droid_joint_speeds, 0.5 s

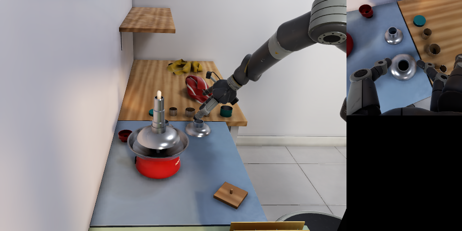R joints -27 61 -63 122 113 55 -23, 626 -253 93, 60 -22 -77, -34 -94 0, 66, tips 0 -46 176, 30 124 157, 0 43 178, -30 125 157. Torso joints 731. Base. Camera 783 826 628, -3 -89 -46, -100 2 4

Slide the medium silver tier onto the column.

[0.04, 0.19, 0.10, -0.03, 0.23, 0.08, -0.13, 0.64, 0.000, 0.004, 0.000, 0.000, 0.000, 0.001, 0.000, -0.009, 0.000, 0.000, 0.000, 0.002, 0.000, 0.000, 0.000, 0.000]
